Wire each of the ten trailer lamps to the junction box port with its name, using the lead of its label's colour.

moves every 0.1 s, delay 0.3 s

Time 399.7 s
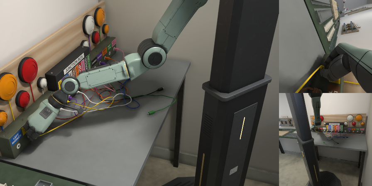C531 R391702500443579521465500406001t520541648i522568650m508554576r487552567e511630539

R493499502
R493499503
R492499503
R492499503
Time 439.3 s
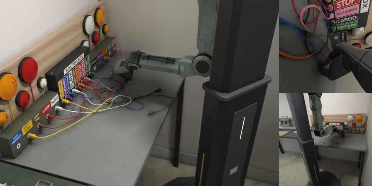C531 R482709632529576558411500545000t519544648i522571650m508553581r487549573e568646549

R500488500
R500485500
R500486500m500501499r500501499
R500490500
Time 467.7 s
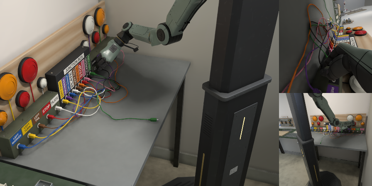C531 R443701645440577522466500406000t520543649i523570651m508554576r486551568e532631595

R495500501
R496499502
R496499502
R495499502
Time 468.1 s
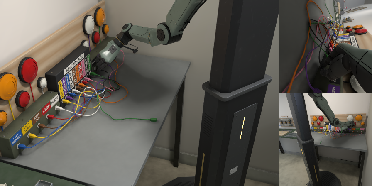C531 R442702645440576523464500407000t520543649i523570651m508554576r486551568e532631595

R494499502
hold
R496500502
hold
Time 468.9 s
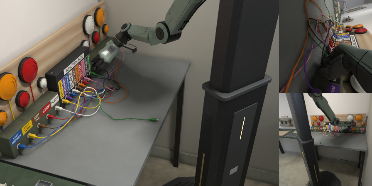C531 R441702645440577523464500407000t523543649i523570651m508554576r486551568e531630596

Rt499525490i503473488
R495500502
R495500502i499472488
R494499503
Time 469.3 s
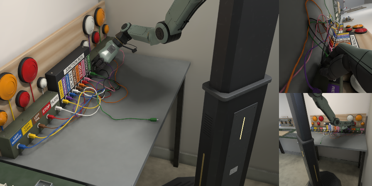C531 R441702646440577523464500407000t523543649i524570651m508554576r486551568e531630596

R493499503t504525491
R492499504
R492500505
R493500503
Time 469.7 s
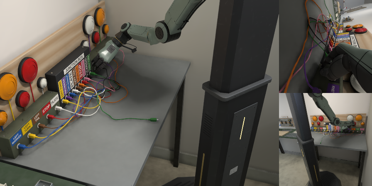C531 R440702646440577523464500407000t520543649i525569651m508554576r486551568e530629597

R494500502i502474488
hold
hold
R497499501
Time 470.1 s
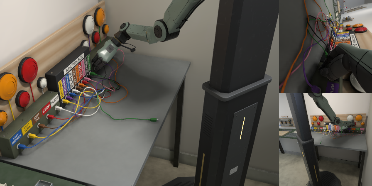C531 R438702647440577523464500407000t522542649i524568651m508554576r486551568e529628598

hold
hold
Rt504528489i499473487
R497499501t504529489i499472487
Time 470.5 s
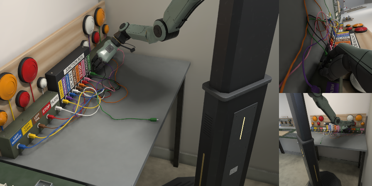C531 R438702647440577523464500407000t522542649i528568651m508554576r486551568e528628599

R496499501
R495499501i505474488
hold
R495499502t498529488
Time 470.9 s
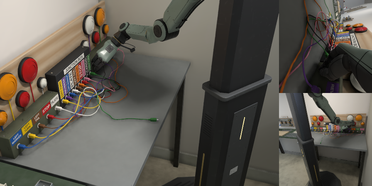C531 R438702647440577523464500407000t523542649i522568650m508554576r486551568e528628599

hold
R495499502t495528488i505474488
R495499502500501501500
hold
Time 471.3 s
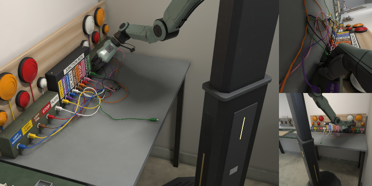C531 R438702647441577523464500407000t528543649i522567650m508554576r486551568e528627599

Rt493528489i505473488
hold
hold
R497500501t500521491
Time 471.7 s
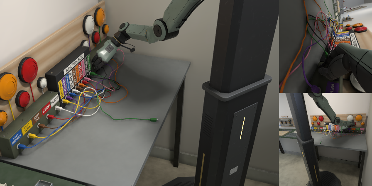C531 R438702647441577523463500407000t527543649i522568650m508554576r486551568e528627599

R499500500
R501500500
R504500499t500522490
R505501498
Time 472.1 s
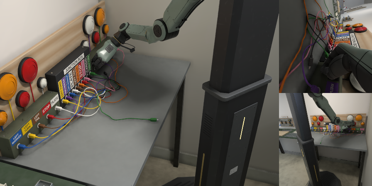C531 R438702647440576524463500407000t523550647i523561648m508554576r486551567e528628599

R504501498
Rt500519492i504482492m500501498r500501499
Rt496497501i499504502m500498514r501497512
R500500500t497498501i500503502
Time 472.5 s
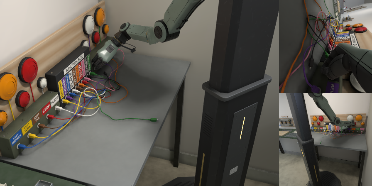C531 R439702647440576524463500407000t523549647i523562648m508554576r486551568e530629597

Ri500501502
R501499500t499494500i500505500
R503497499t499492500i499508500
R506494498t500490500i499511499
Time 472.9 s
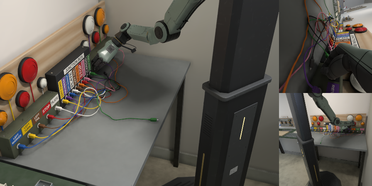C531 R439702646440576524463500407000t520547648i522565650m508552587r487548577e530629597

R512489497t500491500i499510500
R518484495i499506500
R521481493500501499500
R522480492499504499500t500500501
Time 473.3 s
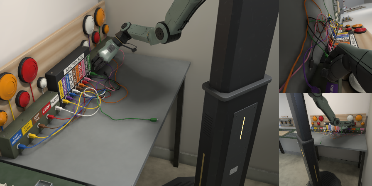C531 R441700646440576524463500407003t519540648i522573650m508552590r487548579e531630596

R517483493499508498500
R512489495498511496500t500501500
R505494496498513496500
R500497497497515496500
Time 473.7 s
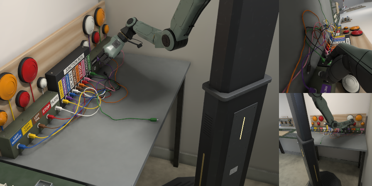C531 R449693643441577525460500408012t519534648i521578650m508552590r487548579e539636588

R499499498497516495500
R499499498497516495500
R499499498497515496500
R499498498496515496500
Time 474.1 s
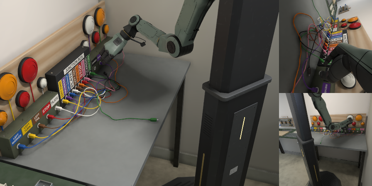C531 R453689641452581533443500418011t519535648i521578650m508552590r487548579e544640580

R499498498496516497500
R499498499496516497500
R500499499496516497500
R500499499496516497500
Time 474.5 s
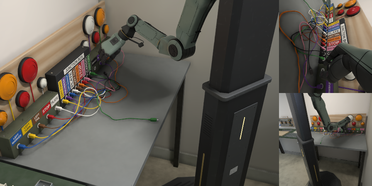C531 R453689641466586538425500433011t519535648i521578650m508552590r487548579e545641576

R499499499495516497500
R499499499495515498500
R499498499495515498500
R500499499495516498500
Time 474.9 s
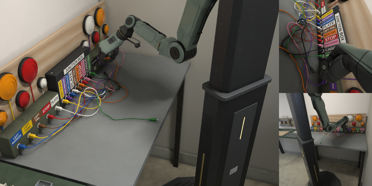C531 R453689641480590538411500454011t519535648i521578650m508552590r487548579e546642572

R500499499495516499500
R500499499495516499500
R500499500494516499500
R500500500494516500500
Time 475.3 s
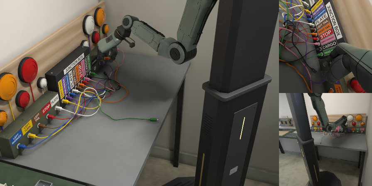C531 R453688640492594534403500476011t519535648i521578650m508552590r487548579e546642571

R500499500495516500500
R500500499495515500500
R500499500495515501500
R501499500494516501500
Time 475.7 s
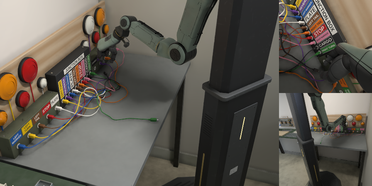C531 R454688640500596527400500501011t519535648i521578650m508552590r487548579e545643570

R501500500494516501500
R500500500495516501500
R501500500495516502500
R501500500495516502500
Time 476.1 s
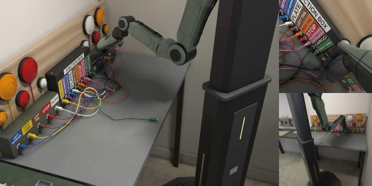C531 R454688639504598517403500525011t519535648i521578650m508552590r487548579e545643569

R501500500495515502500
R501499500496515503500
R502500499496516503500
R502500499496516503500
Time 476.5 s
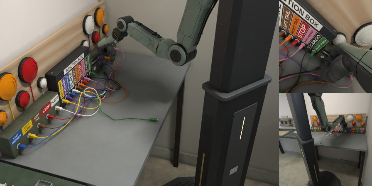C531 R454688639505600508412500548011t519535648i521578650m508552590r487548579e545643568

R501500500496516504500
R501500500496516504500
R502500499496515504500
R502500499497515504500
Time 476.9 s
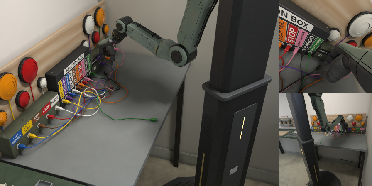C531 R455688638501600501426500568011t519535648i521578650m508552590r487548579e546643567

R502500499497516505500
R502500499497516505500
R502500499497516505500
R502500499498516505500
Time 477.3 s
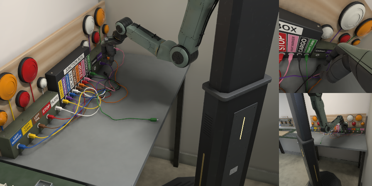C531 R455688638494600496445500583011t519535648i521578650m508552590r487548579e547644565

R502501498498515505500
R502502498498515505500
R502502499499516505500
R502503499499516505500
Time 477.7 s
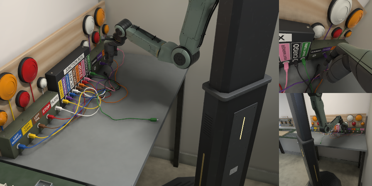C531 R456688637484599495467500594011t519535648i521578650m508552590r487548579e548644563

R502504498499516506500
R502505498500516506500
R502505498500516505500
R502505497500515505500
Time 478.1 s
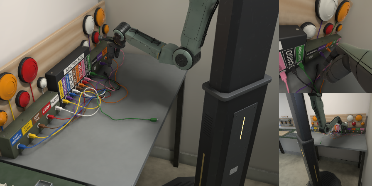C531 R456689637475597498490500600011t519535648i521578650m508552590r487548579e549644561

R501505497501515505500
R501505498501516505500
R501505498501516506500
R501505497502516506500
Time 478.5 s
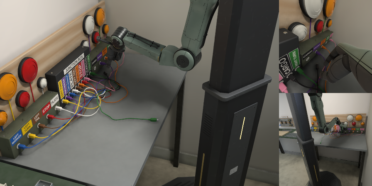C531 R457691636467594505514500599011t519535648i521578650m508552590r487548579e550645560

R502505497502516505500
R501504497502516505500
R501505498503516505500
R500505498503516504500
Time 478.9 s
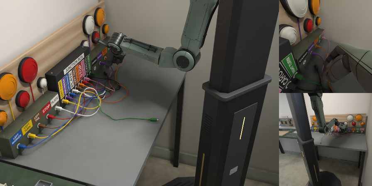C531 R457693635461591516538500592011t519535648i521578650m508552590r487548579e549644559

R500505497503516504500
R501505497503515504500
R500504497503514504500
R500504498503512503500
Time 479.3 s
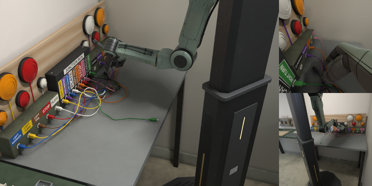C531 R457695635460587530559500580011t519535648i521578650m508552590r487548579e545644559

R500502499502508502500
R501502499501505501500
hold
hold
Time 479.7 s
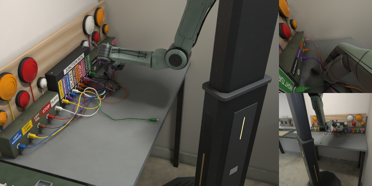C531 R457697634463583543575500566011t519535648i521578650m508552590r487548579e539643560

hold
R496503505
R493507511
R490512516
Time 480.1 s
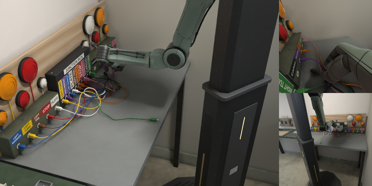C531 R458697634464582545578500562011t519535648i521578650m508552590r487548579e538642560

R488515519499501500500
R488514515
R490513509
R493513504
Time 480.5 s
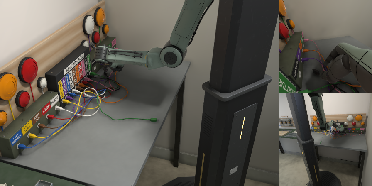C531 R455700638464582545578500563011t519535648i521578650m508552590r487548579e534641562

R495511502
R497508501
R498506500
R499503500
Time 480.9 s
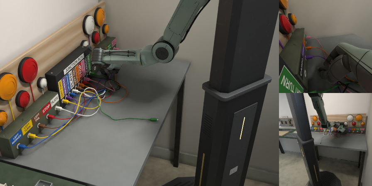C531 R451707643465582545579500562011t519535648i521578650m508552590r487548579e526638566

hold
R500500500
Rt500502500i500496500
Rt500504500i500495500
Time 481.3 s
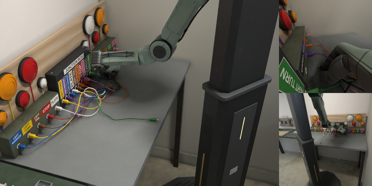C531 R450709644465582545579500562011t519535648i521578650m508552590r487548579e524637567

R500500500i500495500
Rt500503500i501495500
Rt500503500i501494500
Rt500501500i500499499
Rt501506499i501493498m500500498r500500499
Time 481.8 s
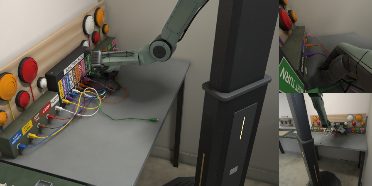C531 R450709644465582545579500562006t519538648i521574651m508552590r487548579e524637567

Rt501512496i502487495m500500496r500500497
Rt502518494i503483494r500500496
Rm500500496
Ri502485495m500500496r500500497
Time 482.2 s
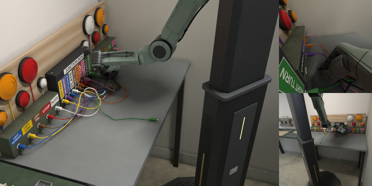C531 R450709644465582545579500562004t519539649i521571650m508552590r487548579e524637567

R500501500m500500496r500500497
Rt504516495m500500496r500500497
Ri503484494m500500496r500501497
Rm500500496r500501497
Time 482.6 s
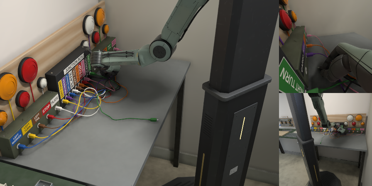C531 R450709644465582545579500562000t518541648i522569650m508552584r487548575e524637567

hold
R501500500500499500500m500501497r500501497
R501497500500497500500
R502493499500494500500
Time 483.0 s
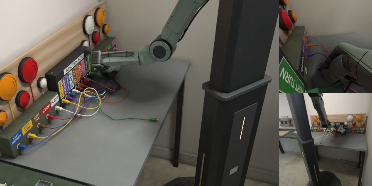C531 R450709644464582545579500562000t518541648i522569650m508552579r487549571e524637567

R502490499501491500500t505516495m500501499r500502499
R501490499501488500500
R499491500500486500500
R497493500500485501500
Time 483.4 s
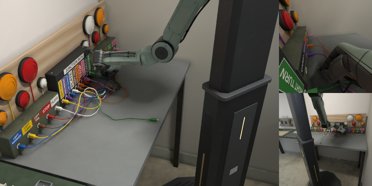C531 R450708643463582543576500566001t518541648i522568650m508553576r487550568e527638566

R496494500500485501500
R497494500500485500500
R497493500501486500500
R498494499501488501500t506517495i502485495
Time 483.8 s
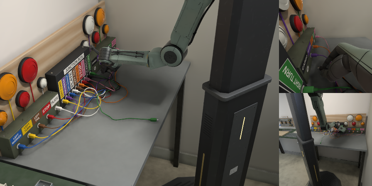C531 R449704643455582534561500579001t518541648i522568650m508554576r487552567e537642563

R498496500500492501500
R499498500500495500500
hold
hold
